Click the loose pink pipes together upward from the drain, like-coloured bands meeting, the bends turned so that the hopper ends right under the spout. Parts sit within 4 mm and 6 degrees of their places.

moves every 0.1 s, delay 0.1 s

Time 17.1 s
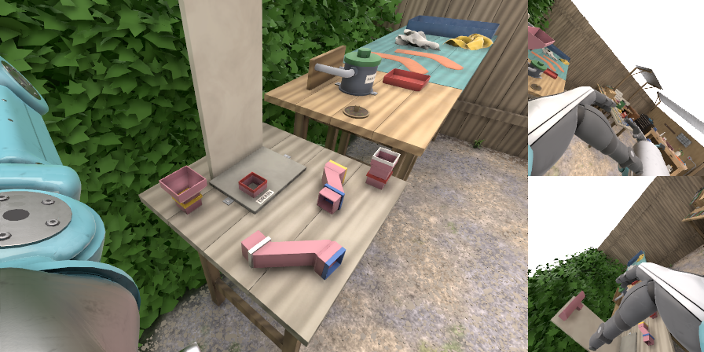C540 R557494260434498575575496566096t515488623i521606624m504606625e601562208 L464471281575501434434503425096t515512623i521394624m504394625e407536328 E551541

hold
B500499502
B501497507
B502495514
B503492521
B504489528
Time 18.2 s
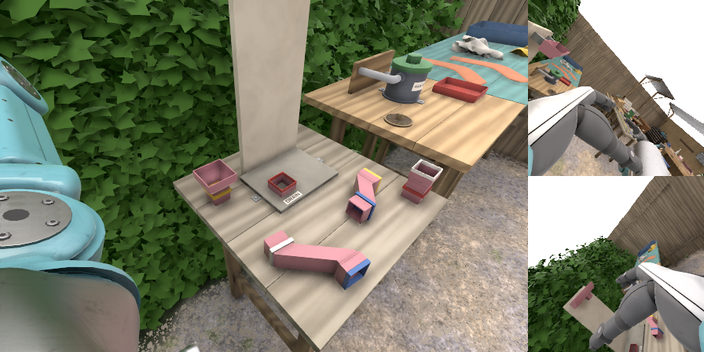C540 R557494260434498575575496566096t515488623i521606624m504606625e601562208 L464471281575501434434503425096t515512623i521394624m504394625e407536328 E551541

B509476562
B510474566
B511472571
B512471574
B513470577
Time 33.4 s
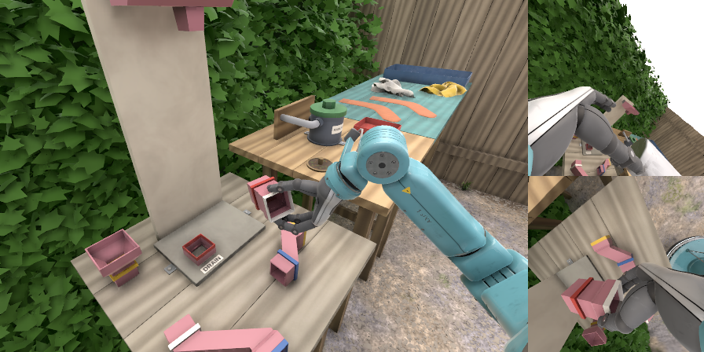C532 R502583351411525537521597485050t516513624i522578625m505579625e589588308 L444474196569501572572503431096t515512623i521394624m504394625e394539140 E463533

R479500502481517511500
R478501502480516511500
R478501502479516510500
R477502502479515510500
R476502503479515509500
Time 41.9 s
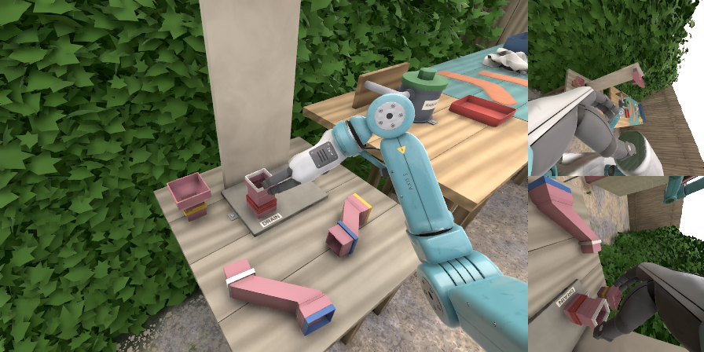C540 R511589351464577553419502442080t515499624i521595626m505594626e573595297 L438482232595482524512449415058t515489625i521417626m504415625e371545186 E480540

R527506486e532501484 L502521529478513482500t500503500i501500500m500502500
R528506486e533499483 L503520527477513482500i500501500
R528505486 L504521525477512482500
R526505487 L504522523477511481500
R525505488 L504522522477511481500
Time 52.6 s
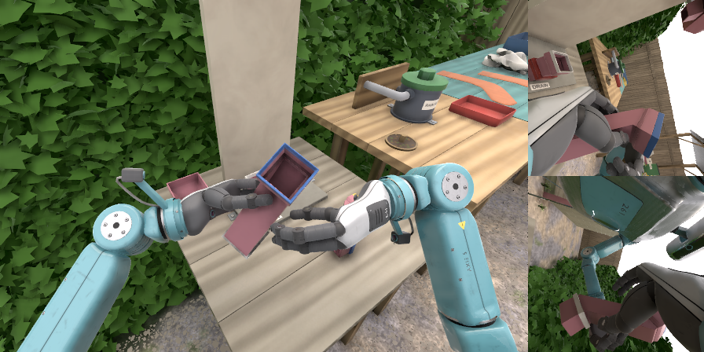C540 R507576311411535529459464416057t515511624i521583625m504583625e575611270 L499568319589466471459465416024t513473624i520435625m502434625e425600246 E480540

R478508507499501501500t500506500i500495500m500495500
R477509508499501501500t500504500i500495500m500495500
R480508507t500504500i500495500m500495500
R485505505500501500500t500504500i500495500m500495500
R492503502t500504500i500495500m500495500
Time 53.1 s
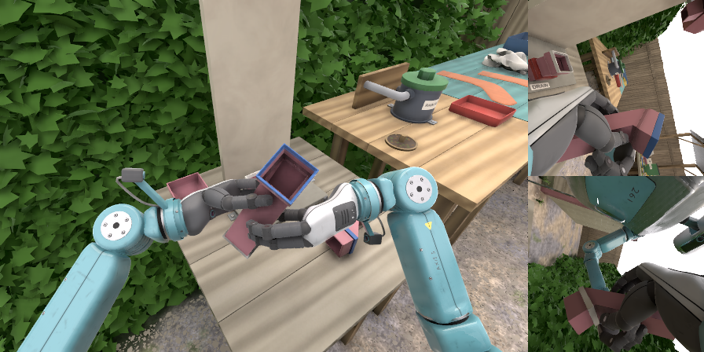C540 R497580315411535530458463417041t515519625i521575625m504575625e570612272 L499568319589466471459465416024t513473624i520435625m502434625e425600246 E480540

R498501501t500504500i500495500m500495500
Rt500504500i500495500m500495500
Rt500505500i500495500m500495500
Rt500501500i500495500m500495500
Ri500495500m500500499
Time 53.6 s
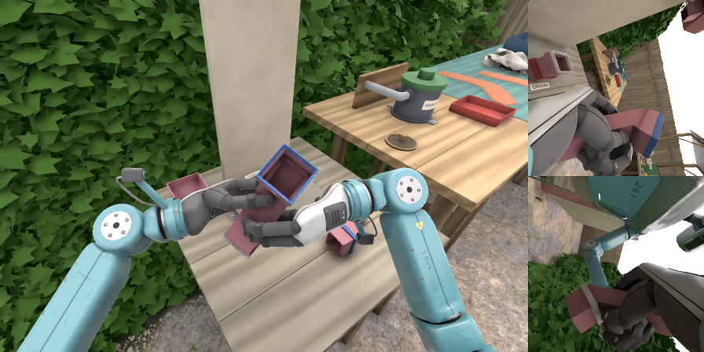C540 R495581315411535530457463418029t515523625i521567625m504568626e569612272 L499568319589466471459465416024t513473624i520435625m502434625e425600246 E480540

Rt502523493i500487496m500493497
Rt505544480i499475489m501486494
Rt508556466i498466481m501480491
Rt508554467
Rt508554467i498465481m500479491 L499500500t506457480i500529488m502518493
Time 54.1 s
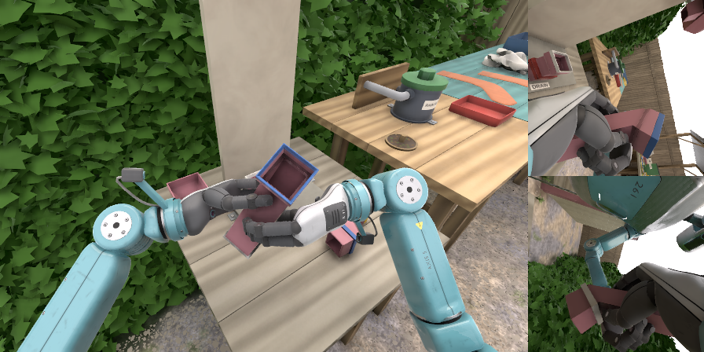C540 R495581315411535530457463418024t515526624i522564625m505566625e569612272 L499568319589466471459465416024t512473624i520435625m503434625e425600246 E480540

Lt502484496i500510497m501506498
R501499499 Lt500501500i501500500m499500500
Lt500501500i501499500m499499500
R500500500 L498501500t500501500i500498500m500498500
L488505504t500501499m500498499
L475510508t500505499i500495500m500495499
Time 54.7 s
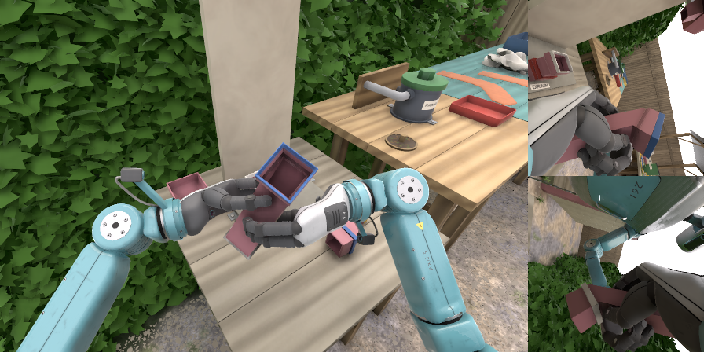C540 R495581315411535530457463418024t515526624i521565625m503566625e569612272 L499568319589466471459465416030t513476624i520432625m502431626e425600246 E480540

L466515509500497503500t501510500i500488500m501490500
R501500500499500501500 L462518507500493506500t502513500i501484500m501486500
R507499499499502503500e499503493 L465518502500490510500i501489500m501491500
R514497498499503504500e501505487 L472517497500488512500t501505501i501497500m501496500
R518496498499504506500 L476516495500487514500
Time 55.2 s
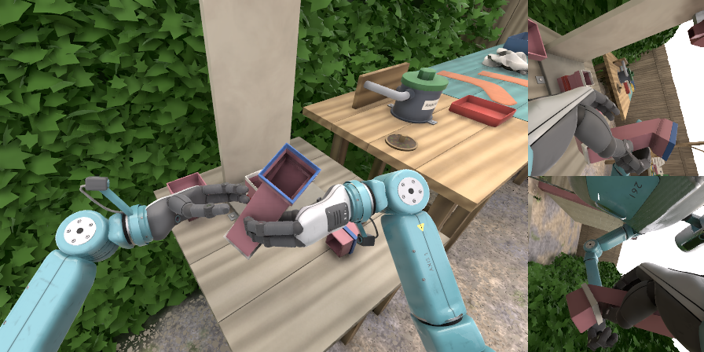C540 R496581315411533531457461418024t515526624i521564625m503566625e569613270 L482576322594473480470461413056t514488624i521417625m503418625e416600241 E480540

R520497501498505507500 L477515495500487514500
R519497507496506507500 L478515495500487514500t500499500
R518496513493506506500 L479515495500486513500
R514496520491505505500 L479514495500486513500
R510496526490504504500 L479514496500487514500
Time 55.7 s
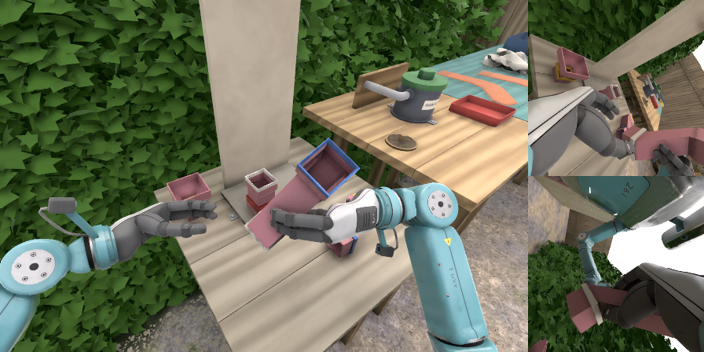C540 R506578318411525537455451426024t515526624i521564625m503566625e571614264 L470585320600498504503457410057t515489625i521417626m504417626e403599229 E480540

R505497531490504503500 L479514496500487514500
R501498533489504502500 L480515495500487513500
R498498534489503501500e493493523 L480514495500487514500
R496498535489502501500e492491525 L480515496500487514500
R494498535489502500500e493489526 L480514497501487514500
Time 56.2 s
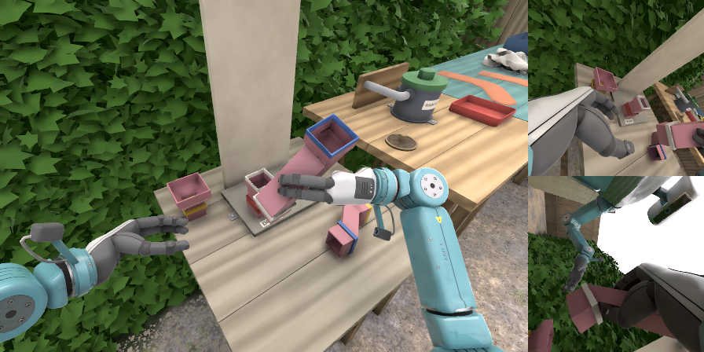C540 R508577334412529538453435440024t515526624i521564625m503566625e570611273 L459594318593523528535462414057t515489625i521417626m504417626e397598219 E480540

R494498535489502499500e495488526 L481514496501486514500
R494498534489502499500e494487526 L481514496500486514500
R493499535489502499500 L481515496500487513500
R493499534489502500500 L480515496500487513500
R494499533490501500500 L480516496500486514500
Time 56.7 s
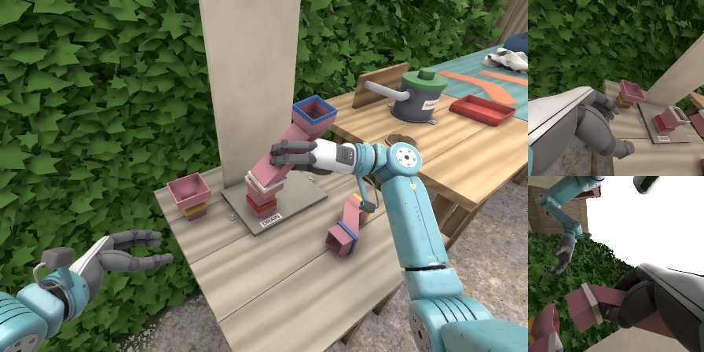C540 R504577355413537533451424457024t515526624i521564625m503566625e565603290 L447603316573546551565476428057t515489625i521417626m504417626e400602211 E480540

R494499530491501499500 L480516496500486514500
R495499527492501499500 L481517496500487514500
R496503521493502499500 L482515497500488512500
R497508516495501500500 L484513497500490510500
R499511508498501500500 L487511498500492509500e505503497
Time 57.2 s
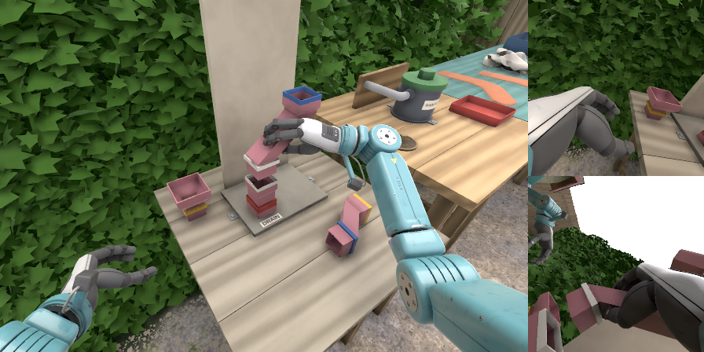C540 R501577368414543528450419469024t515526624i521564625m503566625e563596298 L437611315549560564583492444057t515489625i521417626m504417626e405606208 E480540

R499511502 L491509499500494507500
R500507500 L495505499
R500502500 L498502499500499501500
hold
hold
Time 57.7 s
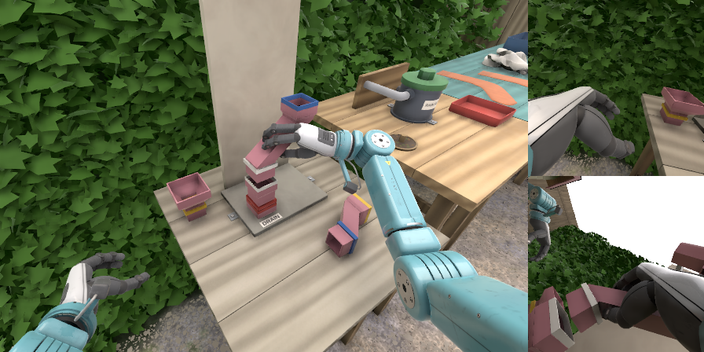C540 R500582370414543528450418471024t515526624i521564625m503566625e562595299 L432615314537564568588500452057t515489625i521417626m504417626e407607206 E480540

R501502500502499499500
R502503500503499498500
R501504500
R500506500
R500508500
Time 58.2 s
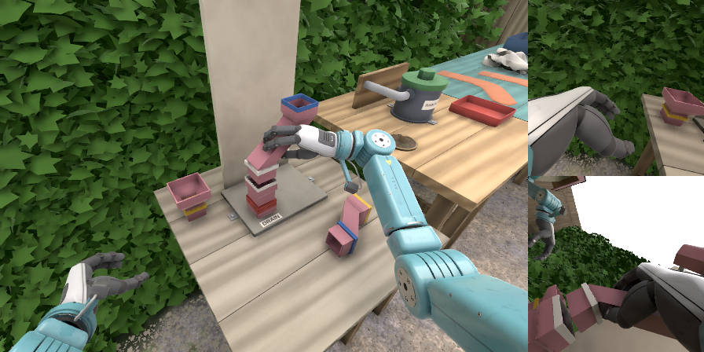C540 R501583370415544528449420469024t515526624i521564625m503566625e562595299 L432615314537564568588500452057t515489625i521417626m504417626e407607206 E480540

R500509500
R500511500
R499513499i498464480
R500514499e495503498
R500514499e495502499
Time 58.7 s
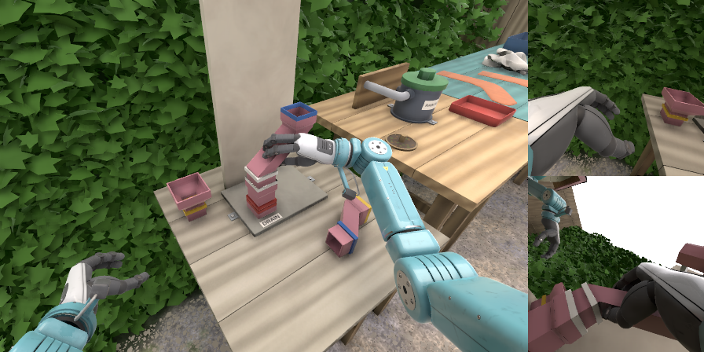C540 R501588370415544528449420469024t515526624i521564625m503566625e562596298 L432615314537564568588500452057t515489625i521417626m504417626e407607207 E480540

R496514498500499499500e497502499
R493514497500499498500
R491517496500499497500
R490520495
R489521494498498497500
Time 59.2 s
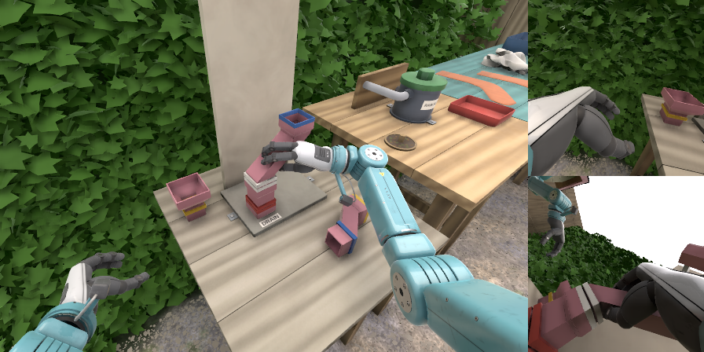C540 R500592370415543529449421467024t514527624i520566625m502567625e560597298 L432615314537564568588500452057t515489625i521417626m504417626e406608207 E480540

R488522494498498496500
hold
R488520495
R492513497498498497500
R495507499498498498500
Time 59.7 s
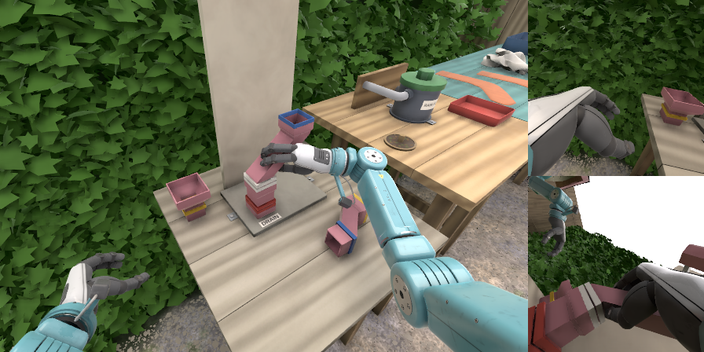C540 R499593370415543530449420468024t511529623i520567625m502568625e560597298 L432615314536564568588501452057t515489625i521417626m504417626e406608207 E480540

R498500501499499499500
R500494501
R500493501500500500500
L500499500
Ri498464481m502479491
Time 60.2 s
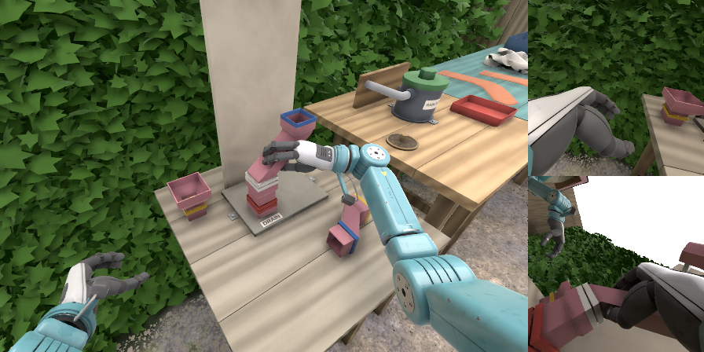C540 R501592369415544528448420469024t514527624i522565625m503567625e562597298 L432615314537564568588500452057t515489625i521417626m504417626e407607206 E480540

hold
R500496500t506544479i498472488m501485494
R500498500500500500500t501516496i499490497m500495498
R500500500t499500500i500501500m499500500
Rt499500499i499502500m499502500
R502501499t499500499i500502500m499502500
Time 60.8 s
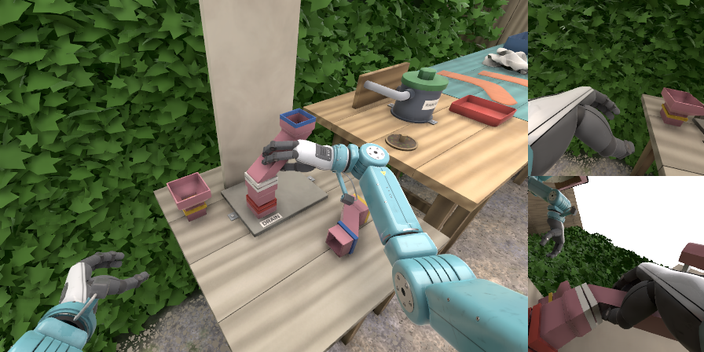C540 R500591369415544528449420468027t515524625i522565625m504566625e562596298 L432615314537564568588500452057t515489625i521417626m504417626e407607207 E480540

R508499497t499500499i500503500m500503500
R515495494499500499500t500496500i500505500m500505500
R522491489498500498500t501491500i500511500m501510500
R526490483497500496500t501488500i499515500m501514500e519508487
R519496478493501492500t501488500i499514500m501514500e520510483
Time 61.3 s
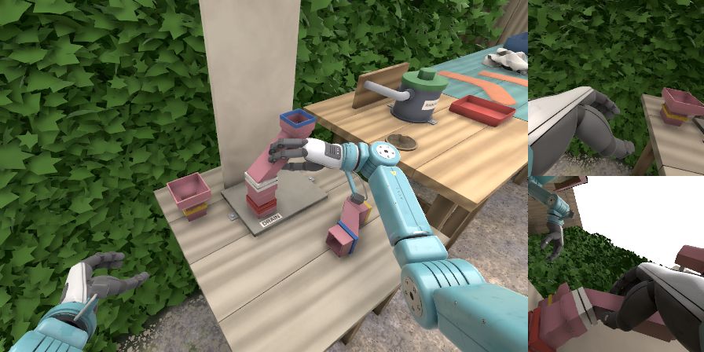C540 R506589367415545528447421469039t514519624i522572625m503573625e566598296 L432615314537564568588500452057t515489625i521417626m504417626e407607207 E480540

R510503475490502487500i499508500m500508500e521509482
R505507474488502485500t500497501i500503500m500503500e521507483
R505508474487502485500
R507508478487503486500
R510508483488503486500
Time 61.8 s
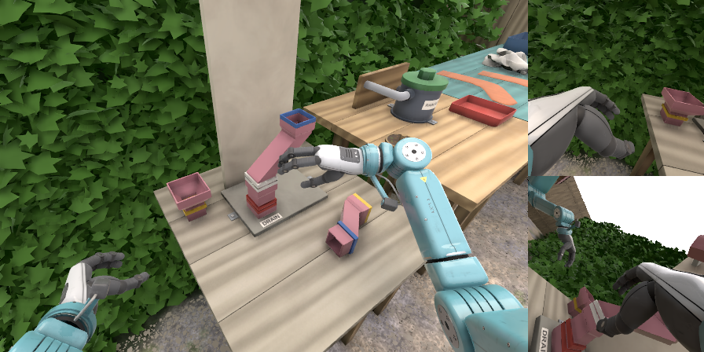C540 R513591354429567521430431485063t515508625i521585625m504586625e577602288 L432615314537564568588500452057t515489625i521417626m504417626e407607207 E480540

R514507488487503485500
R517507493487503485500
R520506499487504486500
R523506503487504486500
R526506507488504486500
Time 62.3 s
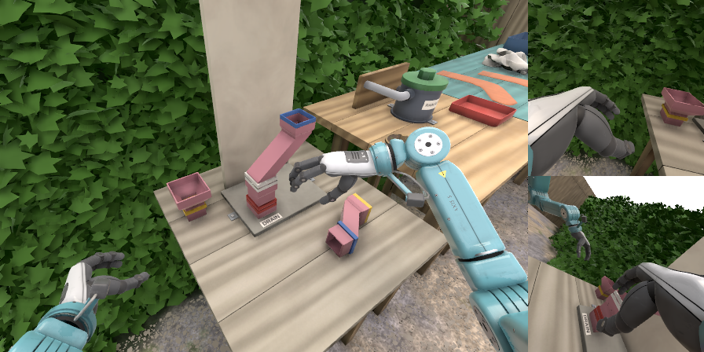C540 R522595348451587507413451503063t515508625i521585625m504586625e588596288 L432615314537564568588500452057t515489625i521417626m504417626e406607207 E480540

R528506509488504486500e509482513
R529505512487505486500
R530505513487505486500
R531505514488505486500
R530507513488505486500
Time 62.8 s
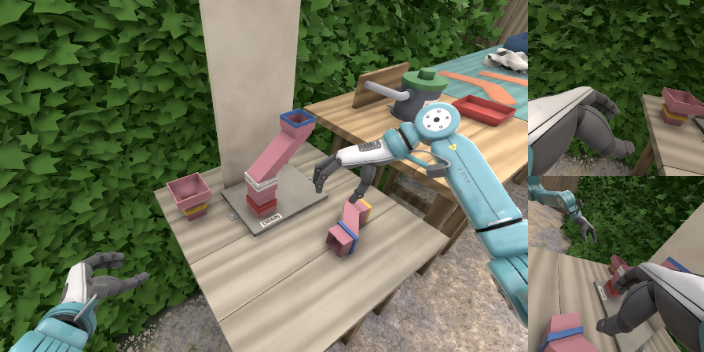C540 R538598353475596489405478520063t515508625i521585625m504586625e593586295 L432615314537564568588500452057t515489625i521417626m504417626e407607207 E480540

R524514510490504488500
R518521505493503491500
R509524499496502495500
R502522496
R498514497
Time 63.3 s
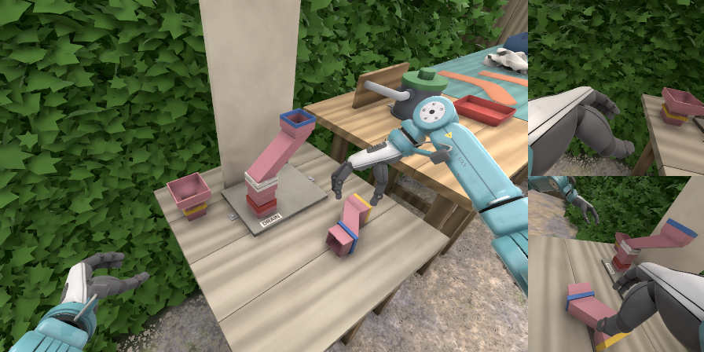C540 R550607356492596475404499528063t515508625i521585625m504586625e594580299 L432615314537564568588500452057t515489625i521417626m504417626e407607207 E480540

hold
hold
hold
R500508498t500503500i500495500m500495500
R499517495
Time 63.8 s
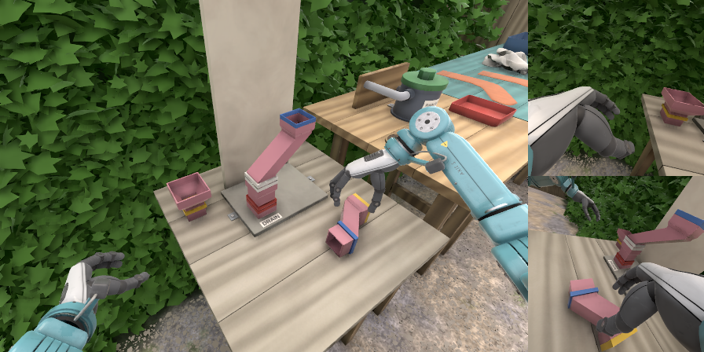C540 R549611356492597475404500528062t515508625i521585625m504586625e594582298 L432615314537564568588500452057t515489625i521417626m504417626e407607207 E480540

R498524493i500495500m500495500
R497525494t500503500i500495500m500495500e498512491
R498521495i500495500m500495500e497511493
R499516496t500504500i500495500m500495500
R499509497i500495500m500495500
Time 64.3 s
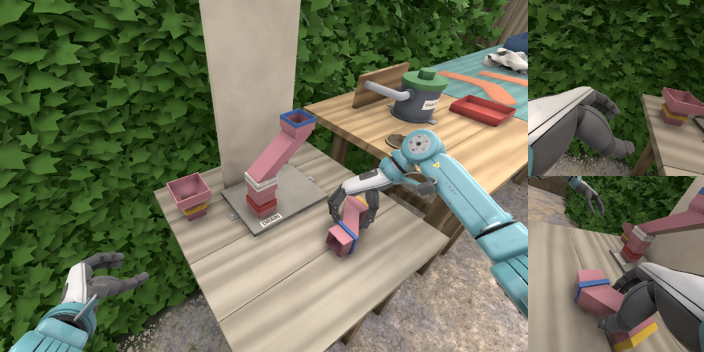C540 R549622353492596475404500528050t515513625i521577626m504577626e594587294 L432615314537564568588500452057t515489625i521417626m504417626e407607207 E480540

Rt500504500i500495500m500495500
R500500500t500505500i500495500m500495500
Rt500505500i500495500m500495500
Rt500505500i500494500m500494500
Rt500506500i500494500m500494500
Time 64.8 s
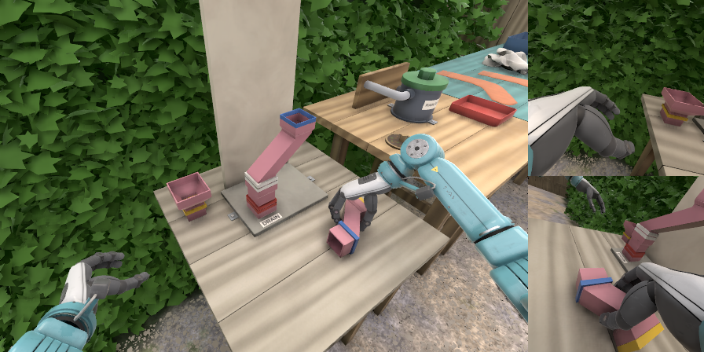C540 R548623352492596475404500528035t515519625i521569626m504569626e594588293 L432615314537564568588500452057t515489625i521417626m504417626e407607207 E480540

Rt500502500i500499500m500499500
Rt502525494i499486496m500493497
Rt505545481i499473488m501486493
Rt507557468i499463481m501480491
Rt507555469m501480491
Rt507556468i498461480m501478490
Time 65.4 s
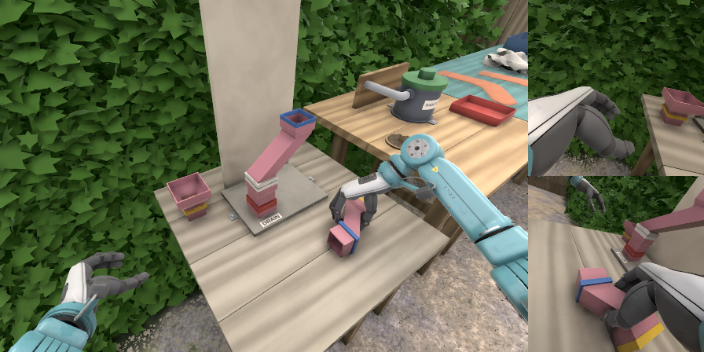C540 R548623352492596475404500528030t515523625i521567625m504567625e594588293 L432615314537564568588500452057t515489625i521417626m504417626e407607207 E480540

R500498500
R500489500
R499478500501500499500
R497469500505499495500
R495462499508497492500
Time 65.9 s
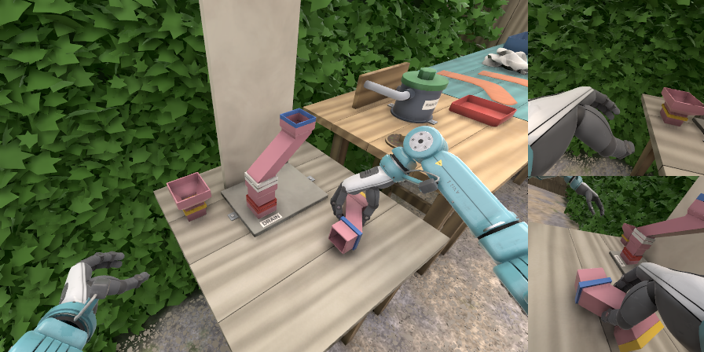C540 R548617352494597476404501528030t514522625i522566625m506567625e595586294 L432615314537564568588500452057t515489625i521417626m504417626e407607207 E480540

R492457499511496490500
R491455498512496488500t509556467i498462480
R491454498513497487500e497483514
R491454499513497487500
R490454499513496487500e496475518
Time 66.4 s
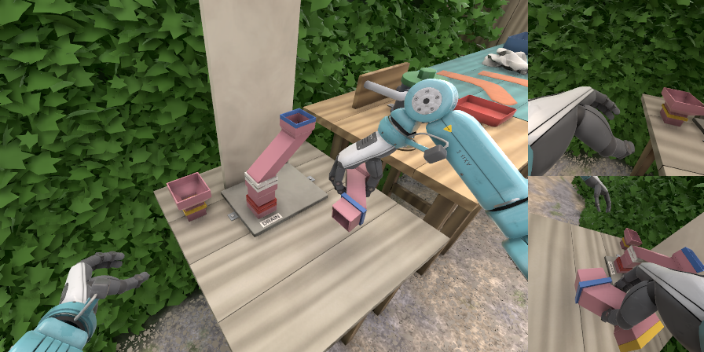C540 R545594352515599498404515524030t514523625i522566625m506568625e596578299 L432615314537564568588500452057t515489625i521417626m504417626e407608207 E480540

R490455499513496487500e498469518
R490456500513497487500e498464518
R489458502513497487500e495460518
R487460504512497486500e490461518
R486462507512498486500e484463517
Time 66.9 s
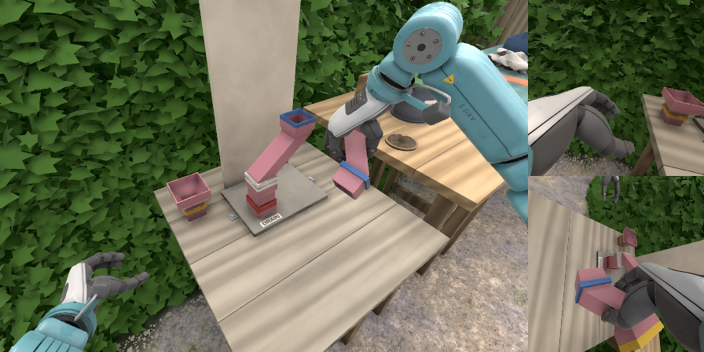C540 R540571353538590523408533523030t515523625i522566625m506568625e594561308 L432615314537564568588500452057t515489625i521417626m504417626e407607207 E480540

R484465510512499486500e480464516
R482468513512500486500t510556467m498477490e476464515
R480471516511501485500e472464514
R479474519511502484500e468468512
R478479522510503484500m503480491
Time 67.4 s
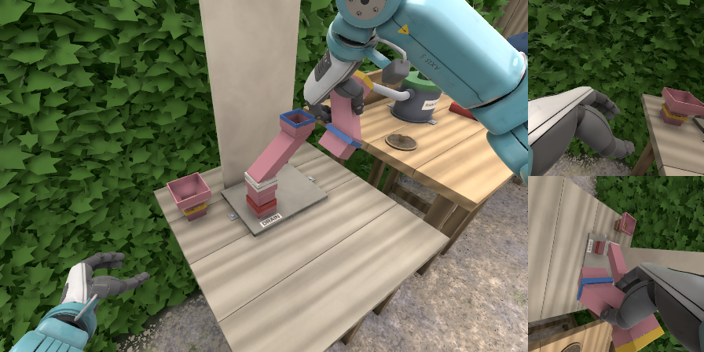C540 R532553361560569541420550532029t518522625i520567625m501565625e582542317 L432615314537564568588500452057t515489625i521417626m504417626e407607207 E480540

R476484525509504484500
R474488528509505484500
R472491530509505484500e451481503
R472492531509505484500e449479499
R474493531509505485500t502556467
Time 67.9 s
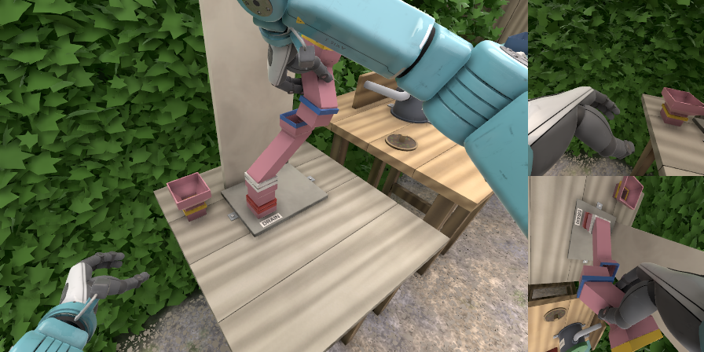C540 R519544375580541543441564549029t521522625i520567625m504565625e559531320 L432615314536564568588500452057t515489625i521417626m504417626e407607207 E480540

R476498529507504486500
R480504524506503488500
R488513514504502493500e473501494
R495520505
R500515501
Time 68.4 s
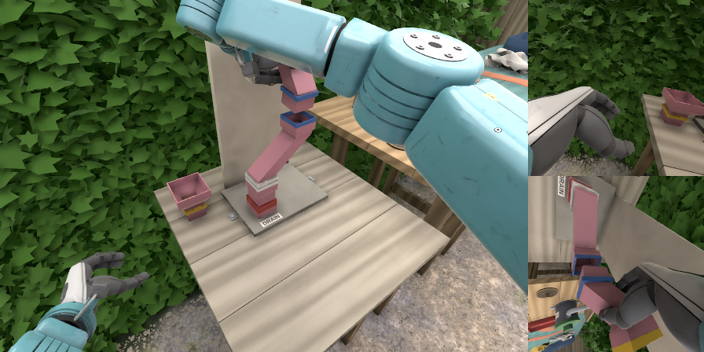C540 R510545386590519540459569560029t520522625i521567625m504565625e535527316 L432615314537564568588500452057t515489625i521417626m504417626e407607207 E480540

hold
Rt501556467
hold
hold
hold
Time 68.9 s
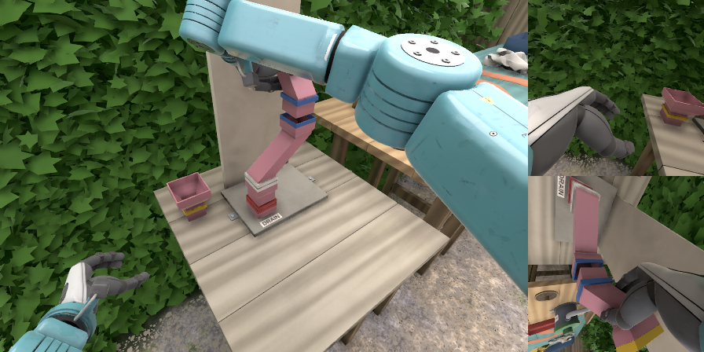C540 R510547386589519541458568559030t515522625i521567625m504567626e536528317 L432615314537564568588500452057t515489625i521417626m504417626e407607207 E480540

R499500500i498462480m500478490
hold
Rt511555468m501476489
hold
hold
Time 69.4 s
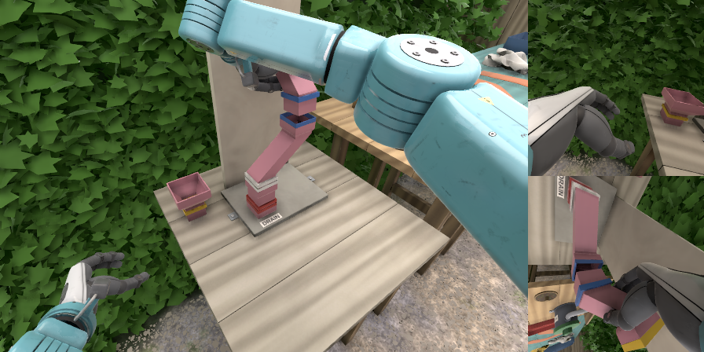C540 R510548386589520541458568559030t510523624i522566625m504568626e535528317 L432615314537564568588500452057t515489625i521417626m504417626e407607207 E480540

R500500500502500501500
R501500499504501502500
R501500499505501503500t512555468
R501500499505501503500
R501500500505501502500
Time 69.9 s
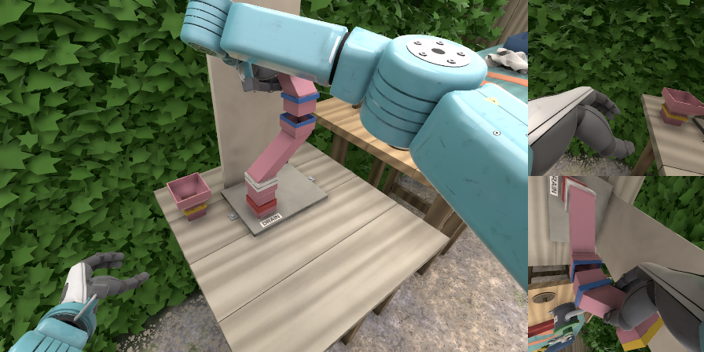C540 R510548386589520541456564563030t511523624i522566625m505568626e537528317 L432615314537564568588500452057t515489625i521417626m504417626e407607207 E480540

R501500500504501502500t513556467
hold
hold
R500501500501500500500
R500503501502500501500
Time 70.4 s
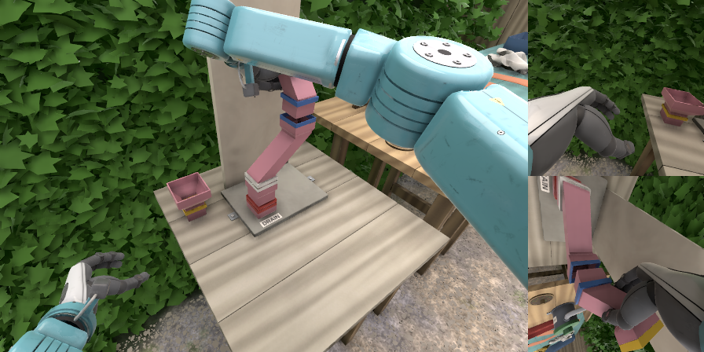C540 R510548386589520541455559567030t514522624i522566625m505568626e539529318 L432615314537564568588500452057t515489625i521417626m504417626e407607207 E480540

R500504501
R500504500
R500506500
R501508500
R501511499
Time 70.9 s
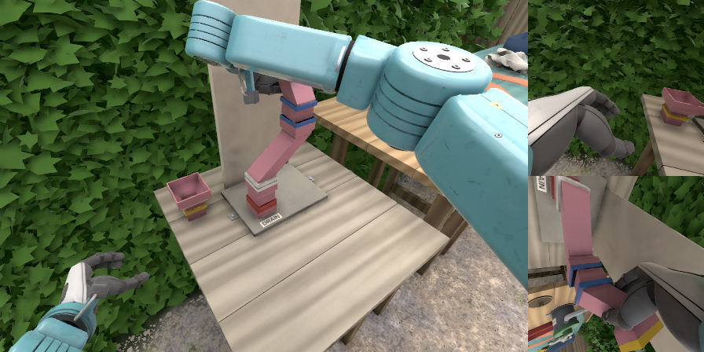C540 R510550386589520542455558568030t514522625i522566625m505567626e540530318 L432615314537564568588500452057t515489625i521417626m504417626e407607207 E480540

R500515499
R500520500t512557466m500479490
R500524500t510558467m501480491
R501528499497500501500
R503530498498500502500
